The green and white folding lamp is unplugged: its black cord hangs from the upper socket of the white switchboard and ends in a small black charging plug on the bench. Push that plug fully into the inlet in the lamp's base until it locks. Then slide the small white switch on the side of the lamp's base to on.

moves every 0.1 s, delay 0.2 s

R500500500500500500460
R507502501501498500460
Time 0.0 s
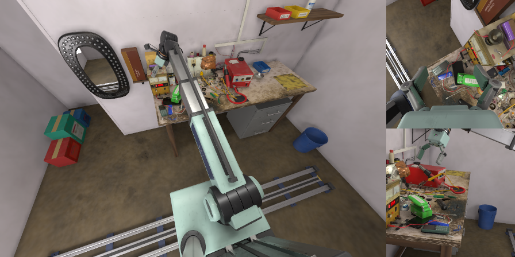C555 R441616448448584515521495598096e479575417

R517505502503495499460
R534510504506489498460
R548515507509484496460
R557519510510480495500
R559523514510479494500
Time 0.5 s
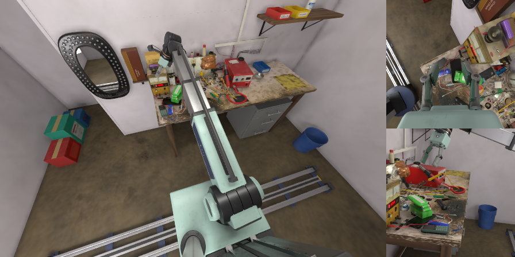C555 R450619449449584515511489599041e486578418

R557525516510478493500
R553527518509478493500
R549528520508478492500
R545529522507478492500
R541530523507478492500
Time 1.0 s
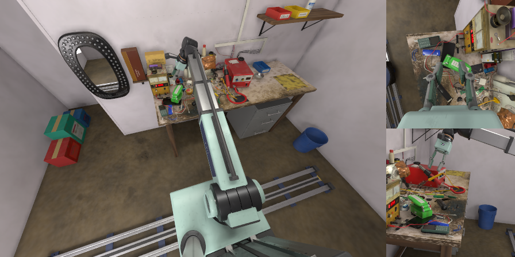C555 R473629455452587511478476595036e504585425

R537531523506477492500
R534530524505477491500
R530530524505477491500
R527530525504477491500
R524529524503476492500
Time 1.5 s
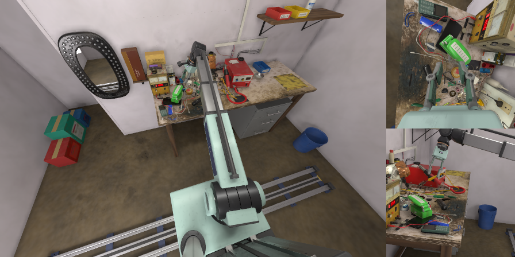C555 R488642465460592504446473580036e514594438

R522528524502476492500
R520528524501476492500
R518527524501477492500
R516527523500477492500
R515526523499477492500
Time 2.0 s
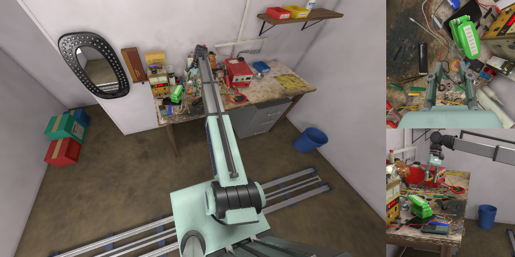C555 R498654475471596495420478556036e517602453

R513525522498476492500
R512526522497476492500
R511525522497476493500
R510524522496477493500
R510523521495477493500
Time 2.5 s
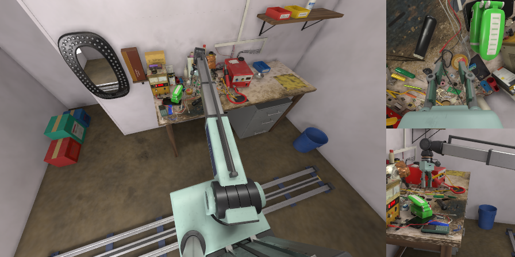C555 R503663483483598486405488529036e515609465

R508521519494478494500
R507518517494480494500
R505515514495484496500
R503512511496489496500
R502507507498493498500
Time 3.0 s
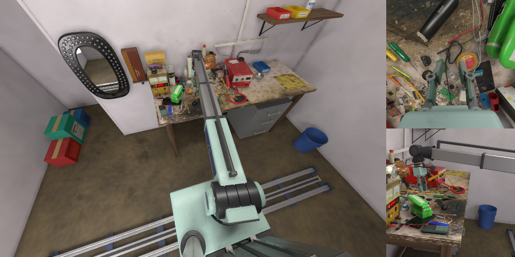C555 R506672491498597475400497499036e511617479

R501504503499496499500
hold
hold
R500500501
hold
hold
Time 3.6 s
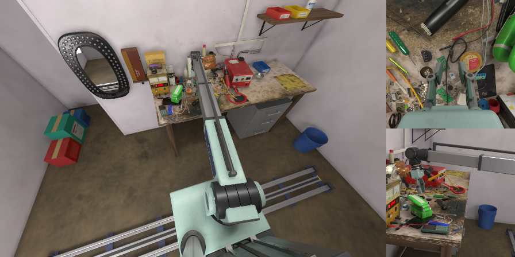C555 R507675494502596473401500490036e509620484

hold
R500501499500500500485
R500506498500501499500
R500512496500502499500
R499521494500503500500
R499527493500504500500
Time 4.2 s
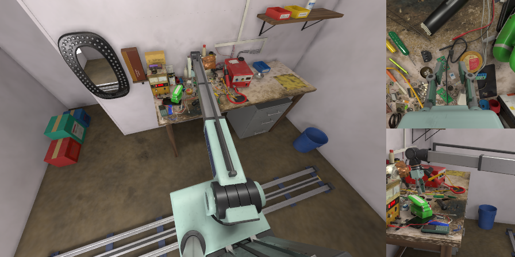C555 R507676493503596473400500491022e509622484

R499528492
R500525493
R500519494500501500500
R501516496
R500512497
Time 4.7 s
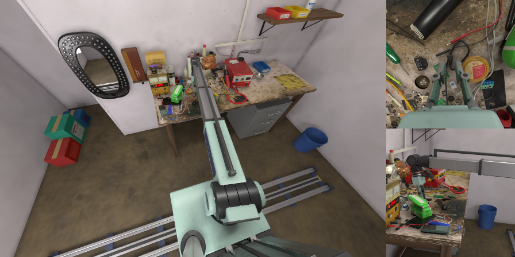C555 R507686490502596473400500494021e509631481

R500509498
hold
hold
hold
hold
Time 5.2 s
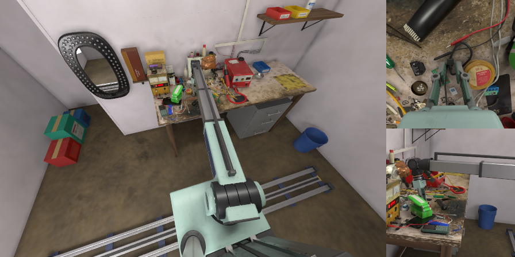C555 R507690490502596473400500495021e509634481

R500501499500500500490
R500501499500500500490
R500501500500500500490
R500501500500500500485
hold
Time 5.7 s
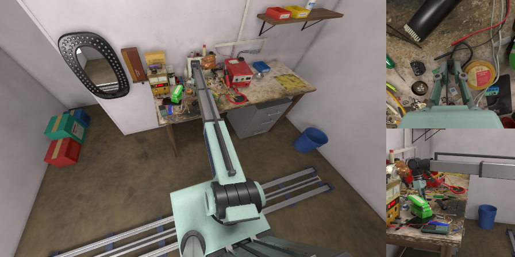C555 R507690490502596473400500495014e509634480

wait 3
R499494499
R499486498
R500473496500501500500
R500465493500503500500
R499467490499509500500
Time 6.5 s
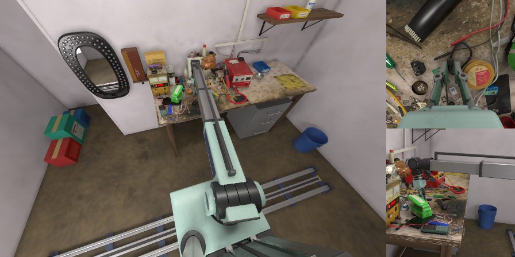C555 R507688489502596473400500495014e509633480

R497474487499516500500
R496484486499522501500
R495491485499524501500
R495496485499524501500
R495498486499524500500
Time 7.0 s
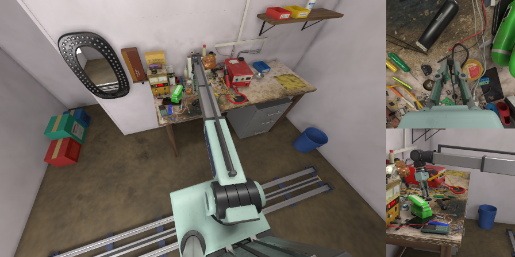C555 R506677485498596472400500509014e510622476

R495499486499524500500
R495500487499524500500
R495500486499524501500
R495500486500524501500
R495500486500524501500
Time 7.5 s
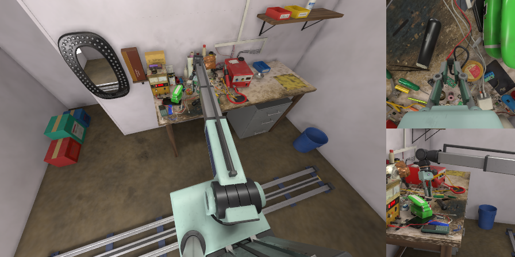C555 R504675479487596474411500546014e514621468

R495500486500524501500
R495500486499524500500
R495500486499524501500
R495500485499525501500
R495500485500525501500
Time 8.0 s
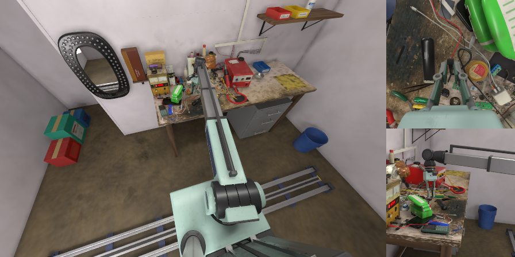C555 R502675474479595479430500571014e516621461

R495500485500524500500
R494500485500524500500
R494501485500524501500
R494502484500524501500
R495503483500524501500
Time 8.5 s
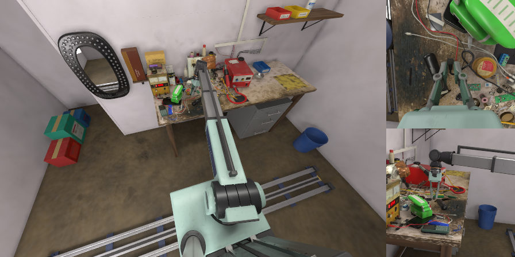C555 R500676468472595487459500591014e518622450

R494504483500524501500
R494505482500524501500
R494507482500524501500
R495509481500524501500
R495510481500524501500
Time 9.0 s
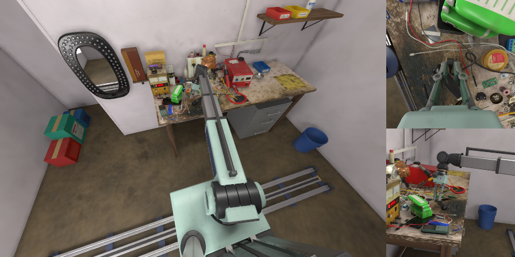C555 R497677461468595498492500600014e518623437

R495509483500522500500
R496508485500519500500
R496506488500514500500
R497504491500510500500
R498502495500506500500
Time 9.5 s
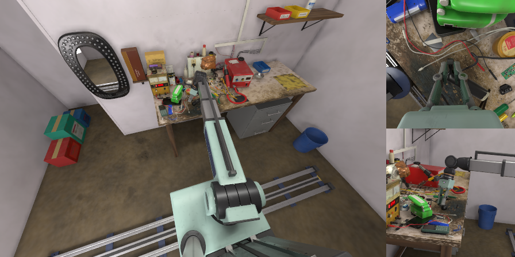C555 R495681453469595509527500596014e516627422

R499502497500504500500
hold
hold
hold
hold
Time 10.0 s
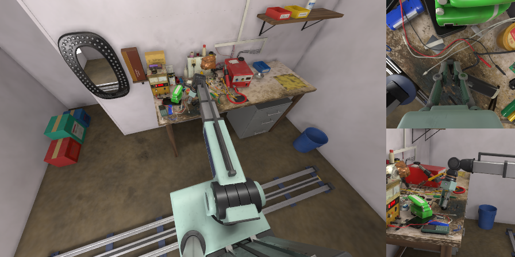C555 R494682451469594512535500594014e515627420

hold
R495501502499500499500
R488503504499500497500
R478506507498500495500
R472508509498501494500
R471507510498501495500
R473506509
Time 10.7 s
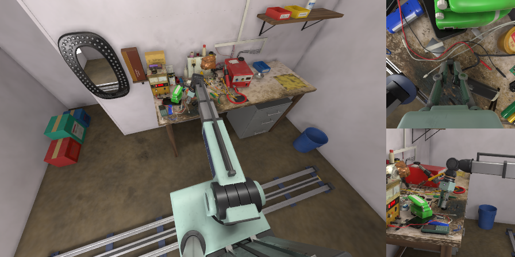C555 R491683452472595511535500594014e511628421

R478503508499500498500
R483502506
R487501505
R490500503
R493500503
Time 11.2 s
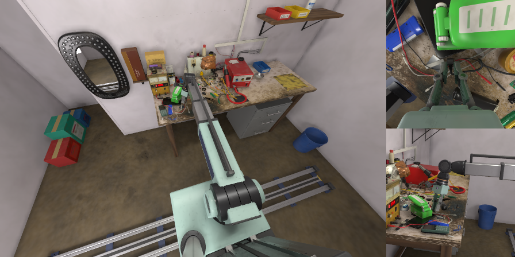C555 R480685456477597509536500593014e498629427

R495500502
R496500502
R497501501
hold
R499502500
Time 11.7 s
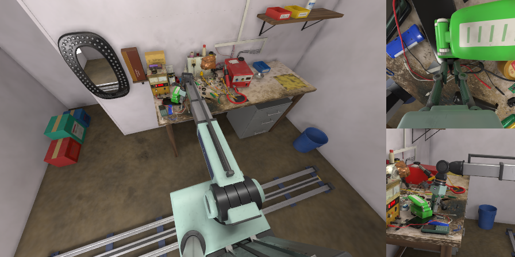C555 R478685457477597509536500593014e496629428

R499501500
R499501500
hold
R500501500
R501501500
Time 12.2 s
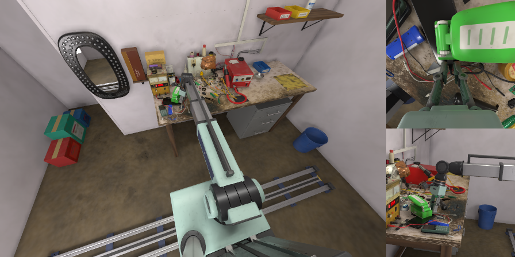C555 R477685457477597509536500593014e496629428

R502500499
R503500499
hold
R503500499
hold
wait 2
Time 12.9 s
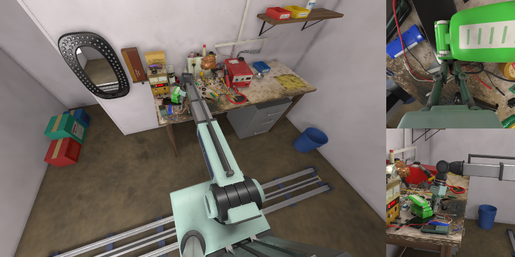C555 R478685457477597509535500593014e497629428

hold
R500500500500500500514
hold
hold
hold
hold
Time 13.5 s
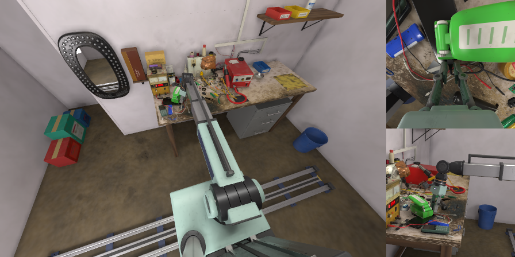C555 R478685457477597509535500594018e497629428

hold
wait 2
R501495499
R503489499
R504476499501501499500
R504464499503501497500
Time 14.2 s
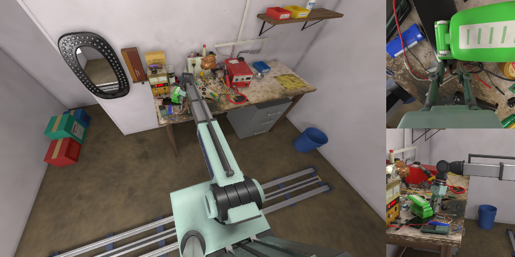C555 R478684457477597509535500594028e497628427

R499452500506502493500
R494447502510502489500
R484455504513503486500
R476469506515503484500
R469483507516503483500
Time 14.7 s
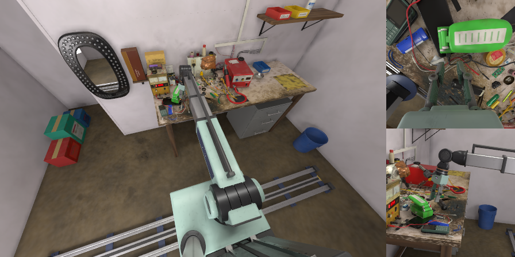C555 R478668457485598516537490592028e494616424

R466491508516503483500
R465495508516504483500
R464497508516504483500
R464498507516504483500
R465499508517503483500
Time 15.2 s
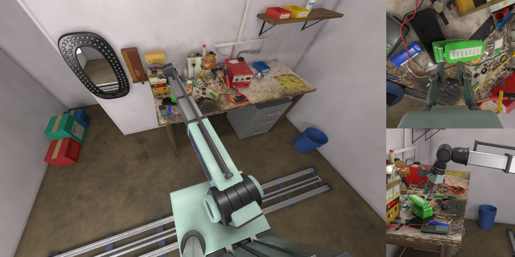C555 R466661460510592537536462585028e473610416

R468508509516503483500
R472517511514503485500
R482527512510502490500
R493531510
R501527508502500498500
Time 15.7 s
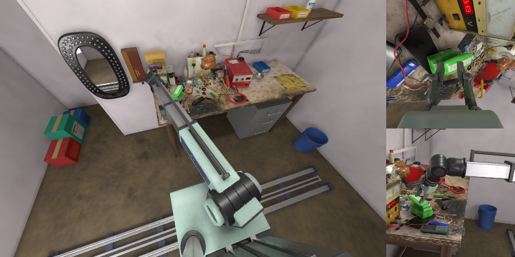C555 R451665464533576556527436572028e446622411

R503521505
R502513503
R501508502
hold
hold
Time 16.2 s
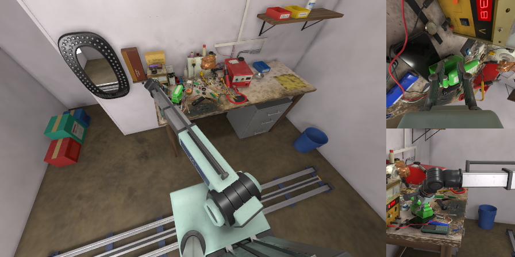C555 R452674466535574557525434570028e445630413

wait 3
R502501503
R505502507500501500500
R509504514
R511506518
R512507520500501500500
